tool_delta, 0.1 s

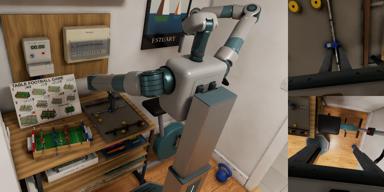R 388 527 1529, 0 100 0, 82 0 57, 128. L -115 1042 1416, 0 100 0, -57 0 82, 22. Base. Camera 1903, 7 53 84, 99 -14 0

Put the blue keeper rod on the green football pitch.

R500500500500500500500 L500500505500500500500 B500500500
